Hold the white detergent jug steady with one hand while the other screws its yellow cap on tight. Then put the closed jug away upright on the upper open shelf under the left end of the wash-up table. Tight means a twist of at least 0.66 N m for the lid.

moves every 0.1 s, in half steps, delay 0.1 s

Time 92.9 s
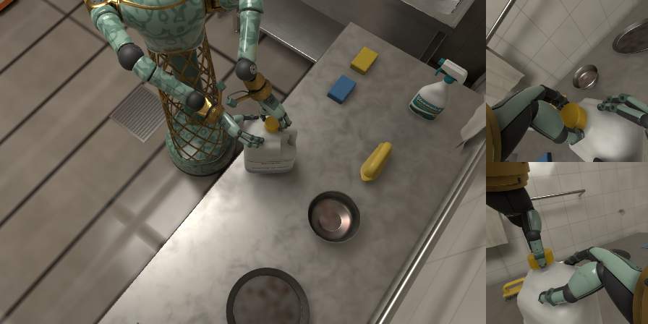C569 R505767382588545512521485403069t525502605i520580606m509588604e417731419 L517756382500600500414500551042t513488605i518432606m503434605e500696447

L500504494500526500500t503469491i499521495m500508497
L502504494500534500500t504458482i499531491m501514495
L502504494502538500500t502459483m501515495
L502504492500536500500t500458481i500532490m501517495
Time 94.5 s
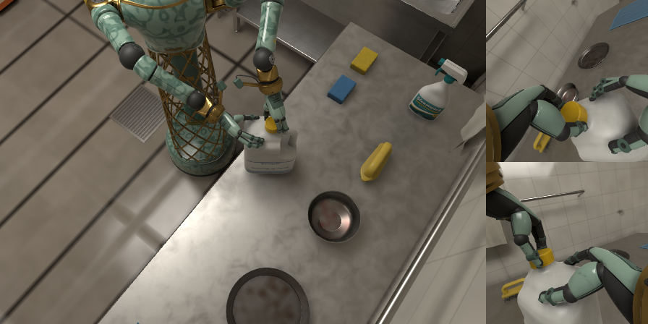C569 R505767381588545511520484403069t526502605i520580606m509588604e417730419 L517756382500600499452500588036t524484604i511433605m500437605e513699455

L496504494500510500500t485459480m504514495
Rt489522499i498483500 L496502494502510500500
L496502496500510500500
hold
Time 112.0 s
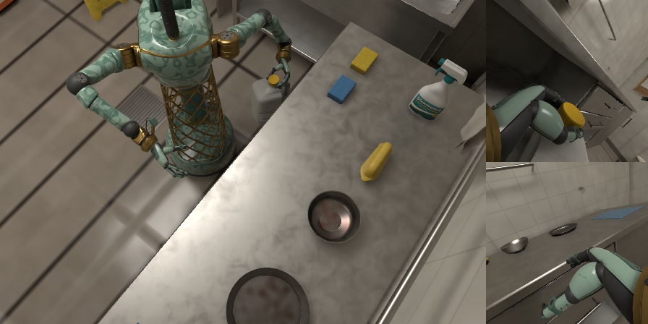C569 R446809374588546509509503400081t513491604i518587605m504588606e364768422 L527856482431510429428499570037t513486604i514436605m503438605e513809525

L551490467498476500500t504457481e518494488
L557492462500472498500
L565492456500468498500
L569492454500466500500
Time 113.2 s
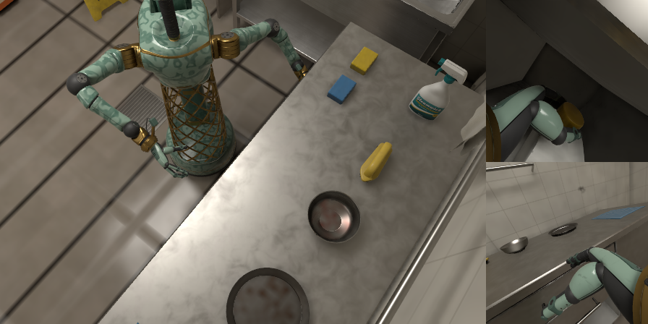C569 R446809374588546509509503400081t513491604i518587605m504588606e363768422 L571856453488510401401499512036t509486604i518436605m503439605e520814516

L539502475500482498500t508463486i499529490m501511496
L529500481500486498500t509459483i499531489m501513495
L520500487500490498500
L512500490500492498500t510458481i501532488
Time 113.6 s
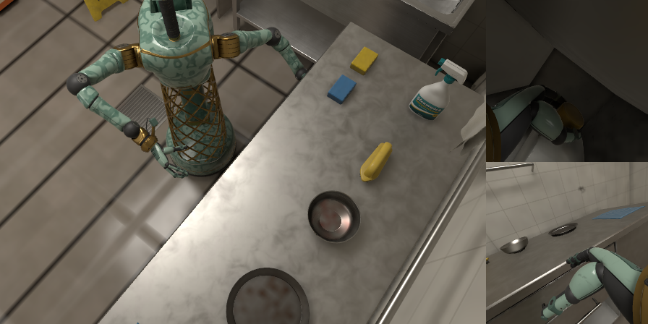C569 R446809374588546509509503400081t513491604i518587605m504588606e363768423 L581858447501511401400499499036t509485604i516436605m503438605e521819511

L506498494i502531489m502513495
L502498498t508457481
hold
hold
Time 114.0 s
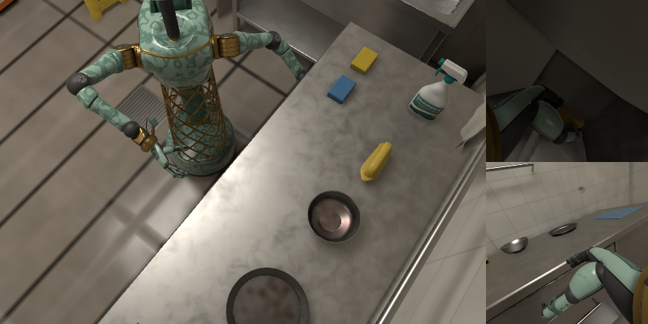C569 R446809374588546509509503400081t513491604i518587605m504588606e363768423 L583859445504511401400499495036t512486604i513436605m502439605e521822509

Lt507458482
Lt506460484i503530490m503512496
hold
Lt506462485i502528491m503511496
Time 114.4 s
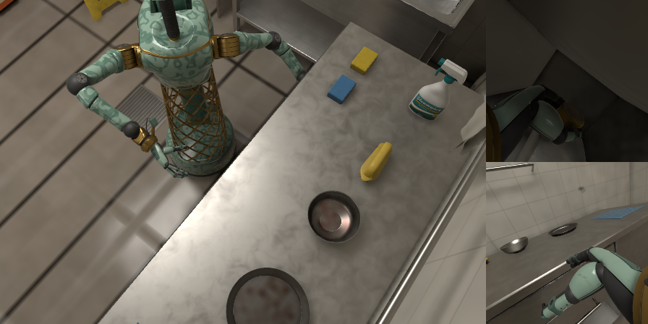C569 R446809374588546509509503400081t513491604i518587605m504588606e363768423 L583859445504511401400499496036t511486604i514436605m502439605e521822509

Lt506463486m502510496
Lt506464487
Lt508460484i502530490m502512496
Lt508458482i502531489
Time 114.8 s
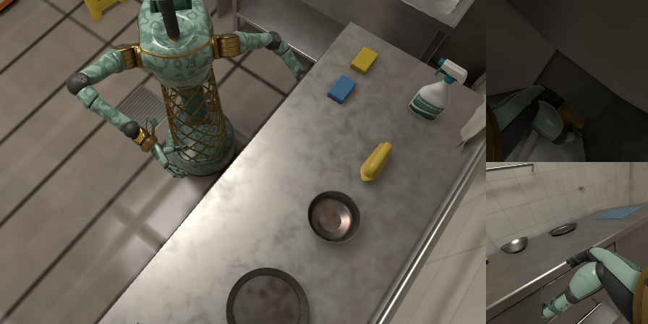C569 R446809374588546509509503400081t513491604i518587605m504588606e363768423 L583859445504511401400499496036t510486604i515436605m502439605e521822509

hold
Lt506459483i496532488
hold
L496498500t509462486i494529490m499511497
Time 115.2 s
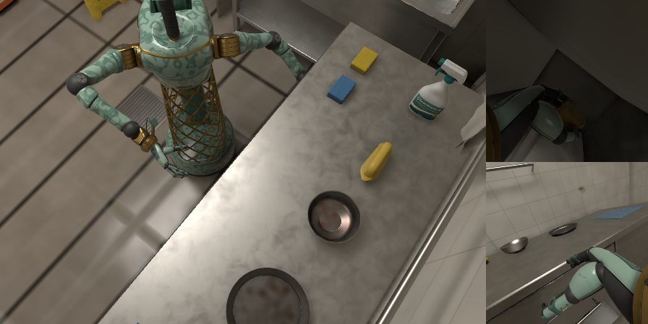C569 R446809374588546509509503400081t513491604i518587605m504588606e363768423 L583859445504511401400499495035t510485604i523437605m506438605e521822509

L496502500t512465488i498526492
L496504502t512466489m500510497
L496504502t508467489m500509497
L496506502t506463486i499527491m501510496
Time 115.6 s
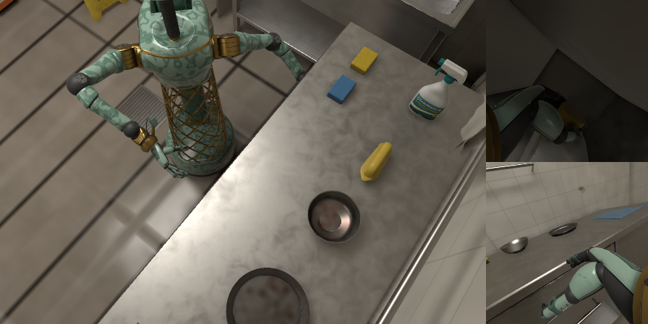C569 R446809374588546509509503400081t513491604i518587605m504588606e363768423 L583860445504511401400499496036t513486604i517436605m503439605e521823508

L496506502t505461485i500529491
L498504504t504458482i501531489m502512495
L498504502t505457481
L496506500m502514495
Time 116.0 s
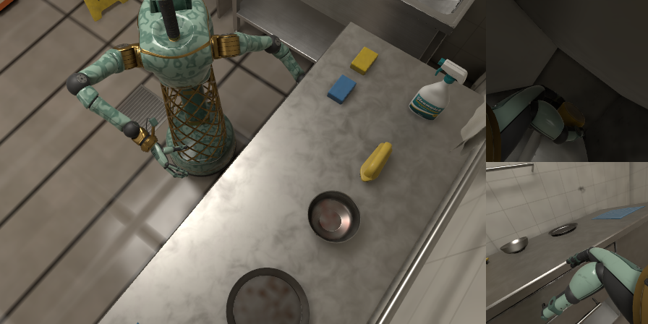C569 R446809374588546509509503400081t513491604i518587605m504588606e363768423 L583862445504511401400499495036t514486604i516436605m502438605e521824506

L494506502i500532488
L496492502
hold
hold
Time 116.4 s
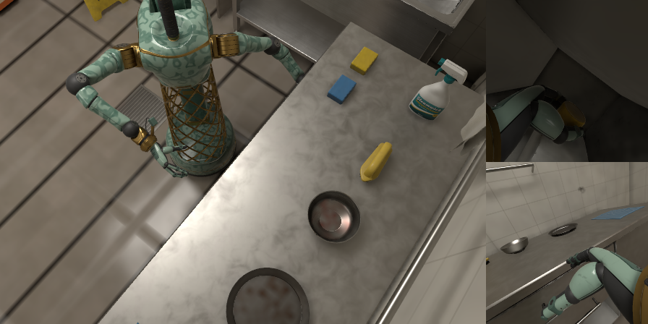C569 R445809374588546509509503400081t513491604i518587605m504588606e363768422 L583863445504511401400500496036t515486604i519436605m504438605e521825505

hold
hold
hold
L496496502t505458482m501514495
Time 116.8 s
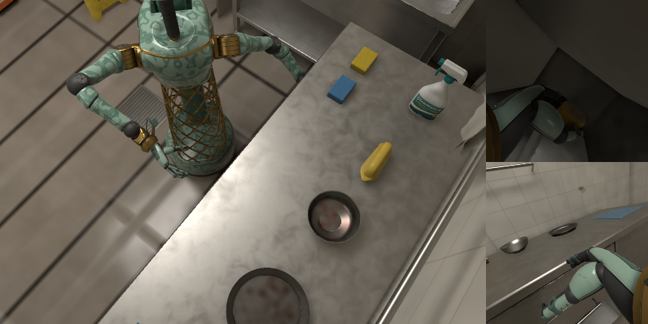C569 R446809374588546509509503400081t513491604i518587605m504588606e363768423 L583863445504511401400499496037t514486604i520436605m504438605e522824505

L496500502
L496504502
L496504502t505459483i497531488m500513495
hold
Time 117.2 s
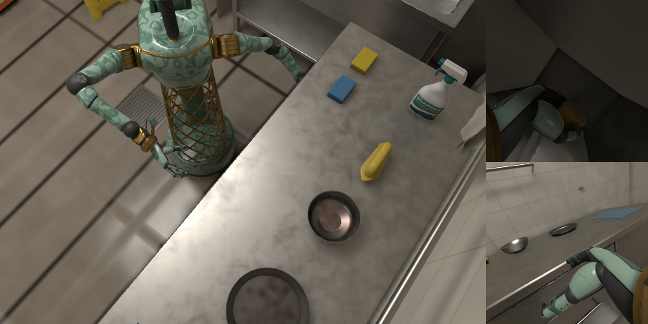C569 R446809374588546509509503400081t513491604i518587605m504588606e363768422 L583863445504510401400500496037t515486604i520436605m505438605e522825505

hold
Lt505458482i501531489m500514495
hold
hold
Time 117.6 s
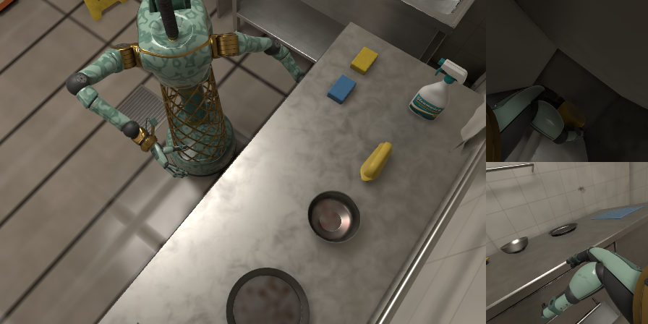C569 R446809374588546509509503400081t513491604i518587605m504588606e364768422 L583863445505510401400500495037t514486604i515436605m504438605e522825504

hold
hold
Lt504457482
hold
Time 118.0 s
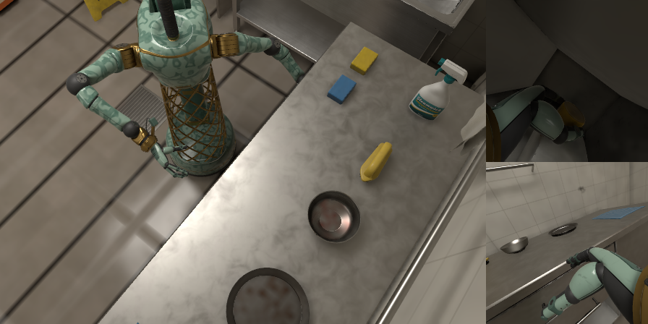C569 R446809374588546509509503400081t513491604i518587605m504588606e364768422 L583863445505510401400501495037t514486604i515436605m503438605e522825504

hold
hold
hold
hold
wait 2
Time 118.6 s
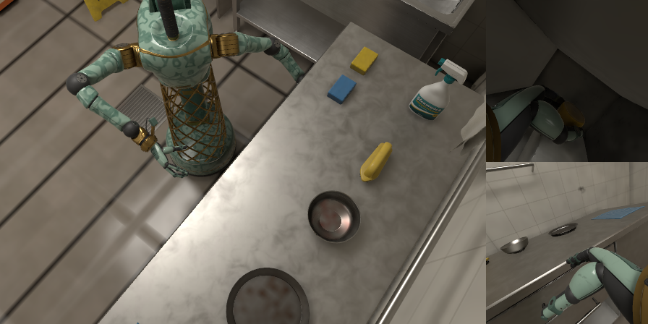C569 R446809374588546509509503400081t513491604i518587605m504588606e364768422 L583863445505510401400501495037t514486604i515436605m503438605e522825504

hold
hold
Lt503458482m501515495
hold
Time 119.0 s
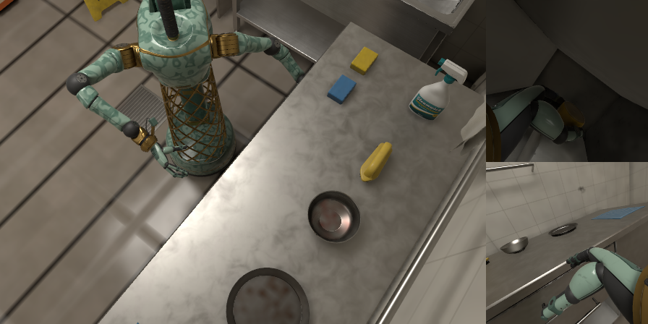C569 R446809374588546509509503400081t513491604i518587605m504588606e364768422 L583863445505510401400501495037t514486604i515436605m503438605e522825504

hold
hold
Lt501474494i501518496m501508498
Lt500498500i500502500m500501500
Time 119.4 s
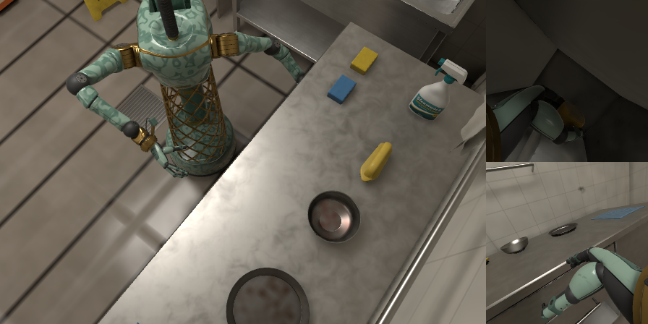C569 R446809374588546509509503400081t513491604i518587605m504588606e364768422 L583863445505510401400500495036t513486604i515436605m503438605e522825504

L496502502t500501500i500499500m500499500
L496500504t500502500i499498500m500498500
L496498510t500503500i499497500m500497500
L493496520t500508499i499494500m500494500
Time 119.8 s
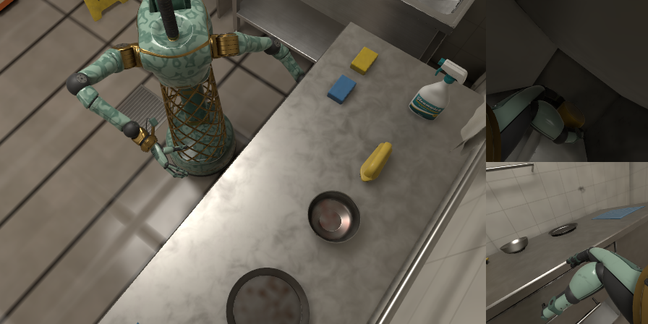C569 R446809374588546509509503400081t513491604i518587605m504588606e364768422 L583863445504510401400500496041t513488604i516433605m503435605e522825505

L493494534t500514499i501485499m500484499
L493492552t500515500i502482499m501478498
L492492570i502487499m501480497
L492494582t499505500i502498500m501491499
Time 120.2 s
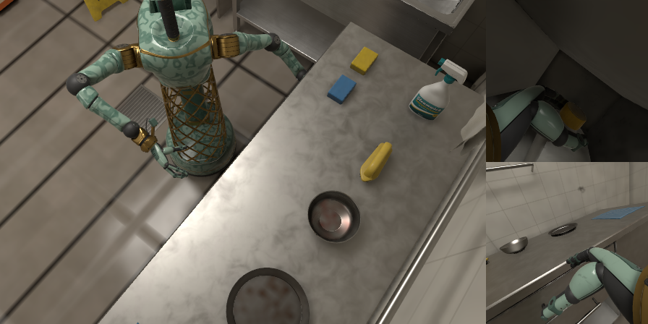C569 R446809374588546509509503400081t513491604i518587605m504588606e363768422 L583862452504511401400499496068t513500604i516419605m503420605e521822508

L494496588i501504501m500503501
L494496588m500507502
L494496578
L494496566
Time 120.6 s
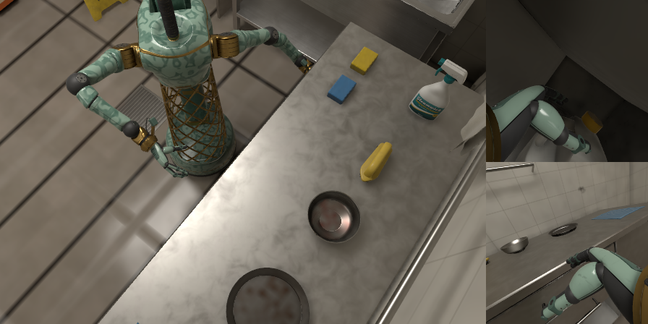C569 R446809374588546509509503400081t513491604i518587605m504588606e364768422 L582861471504511401400499496076t512505604i518417605m504414605e519820513

L497498550
L497498532
L498498516
hold
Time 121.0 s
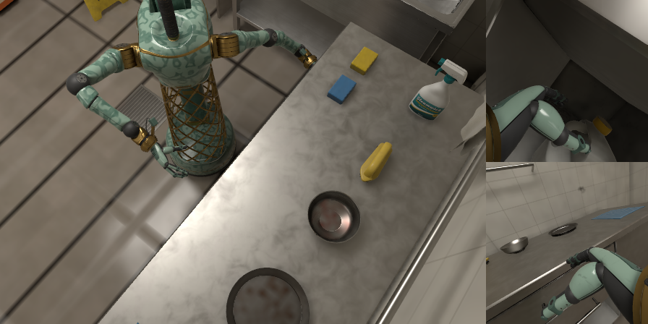C569 R446809374588546509509503400081t513491604i518587605m504588606e364768422 L581861482504511401400499496075t512505604i518417606m504417605e518822512

hold
hold
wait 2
L498500500
hold
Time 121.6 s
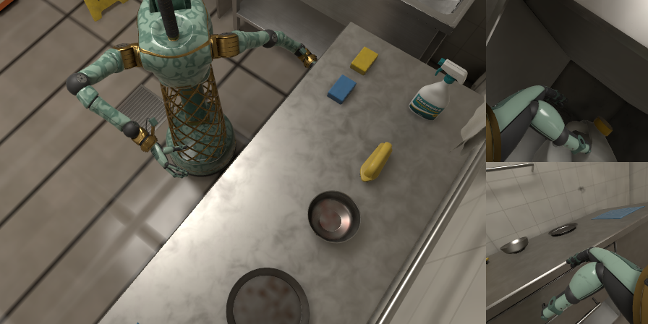C569 R446809374588546509509503400081t513491604i518587605m504588606e364768422 L581861482504511401400499496075t512505604i518417606m504417605e518823511

hold
hold
hold
hold
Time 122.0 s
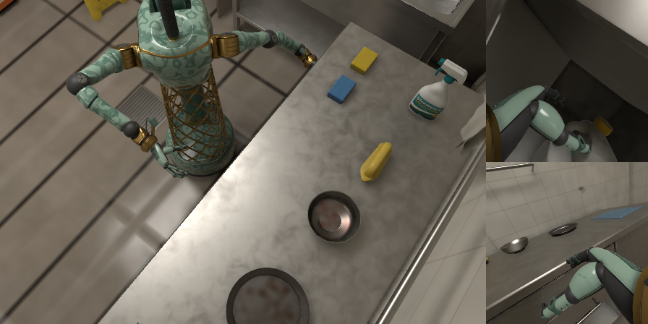C569 R446809374588546509509503400081t513491604i518587605m504588606e364768422 L582861482504511401400499496075t512505604i518417606m504417605e518823511

hold
hold
hold
hold
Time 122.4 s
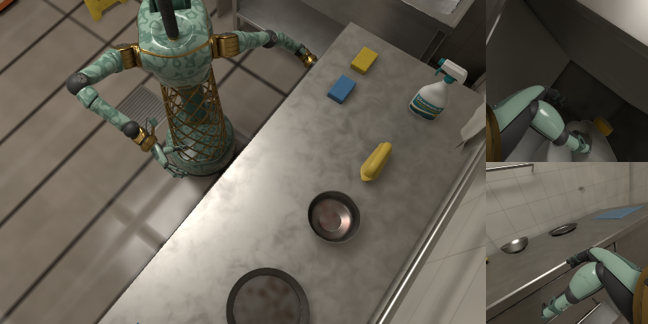C569 R446809374588546509509503400081t513491604i518587605m504588606e364768422 L582861482504511401400499496075t512505604i518417606m504417605e518823511

done
